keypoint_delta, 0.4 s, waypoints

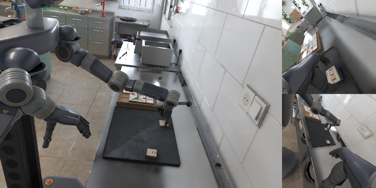R -183 441 515, 0 100 0, 76 0 66, 96, tips 15 -12 123, 21 106 124, 4 106 125, -13 107 122, -28 104 102. L 227 678 1031, 0 100 0, 5 0 -100, 68, tips 15 -5 124, 24 -88 125, 6 -89 125, -10 -40 66, -21 -39 60. Base. Camera 715, 6 45 89, 99 -12 0

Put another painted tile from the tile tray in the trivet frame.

R500500500500500500500500500 L499516500500500514501500486t500494500i500508500m500508500r500500500l500500500 B500500500
